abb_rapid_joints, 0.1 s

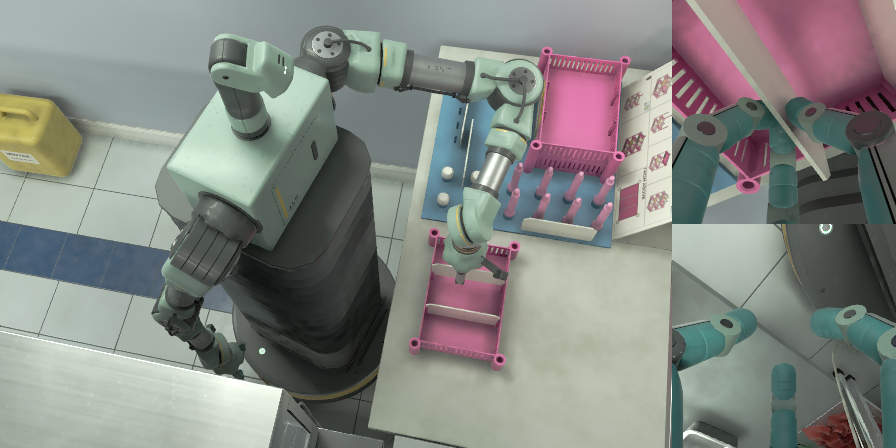R joints -26 11 -8 38 -141 18 118, -71 -290 479, -3 7 -100, 89 46 0, 40, tips 0 -28 147, 24 14 147, -24 14 147. L joints 80 26 -103 113 -134 92 -13, 415 80 957, 2 -1 -100, 27 -96 1, 0, tips 0 10 147, 6 -5 146, -6 -4 147. Torso joints 502. Base. Camera 525 -447 2428, -25 31 -92, 88 47 -8
T_ROB_R: MoveAbsJ [-26.2,11.1,-8.4,38.1,-141.0,17.7,118.2], vmax, fine, tool0;
T_ROB_R: g_MoveTo 39.8;
T_ROB_R: Set_thumb [0.0,-28.1,146.5];
T_ROB_R: Set_index [24.2,13.7,146.6];
T_ROB_R: Set_middle [-24.2,13.8,146.6];
T_ROB_L: MoveAbsJ [79.8,26.3,-102.7,112.6,-134.1,92.4,-12.9], vmax, fine, tool0;
T_ROB_L: g_MoveTo 0.3;
T_ROB_L: Set_thumb [0.0,9.7,146.9];
T_ROB_L: Set_index [6.2,-4.6,146.3];
T_ROB_L: Set_middle [-5.6,-4.2,147.1];
Set_torso [502.2];
Set_base [0.0,0.0,0.0];

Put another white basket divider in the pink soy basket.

T_ROB_R: g_MoveTo 40.1;
T_ROB_R: Set_thumb [0.0,-28.3,146.7];
T_ROB_R: Set_middle [-24.2,13.7,146.6];
T_ROB_L: MoveAbsJ [79.0,26.4,-102.7,111.4,-133.8,91.5,-13.7], vmax, fine, tool0;
T_ROB_L: g_MoveTo 0.0;
T_ROB_L: Set_thumb [0.0,-0.8,141.8];
T_ROB_L: Set_index [-5.2,2.8,138.9];
T_ROB_L: Set_middle [7.0,5.1,138.5];
Set_base [0.2,-0.1,0.0];
